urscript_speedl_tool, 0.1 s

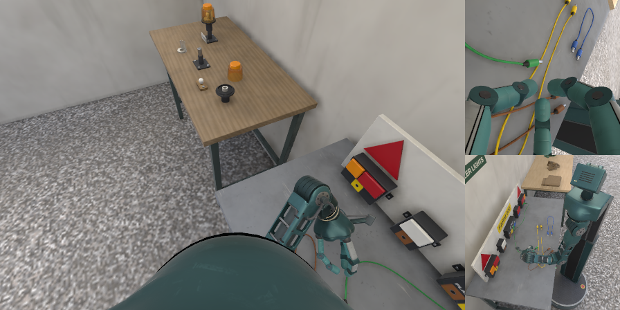R 293 629 84, 24 59 -77, -69 -46 -56, 15, tips 0 -16 153, 14 8 153, -14 8 152. Base. Camera 740, 0 81 58, 100 0 0

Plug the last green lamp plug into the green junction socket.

speedl(in_tool([0.000, 0.000, 0.000, 0.00, 0.00, 0.00]), a=5)
rq_move(229)
set_thumb([0.000, 0.000, 0.000])
set_index([0.000, 0.000, 0.000])
set_middle([0.000, 0.000, 0.000])
set_base([0.083, -0.002, -0.56])
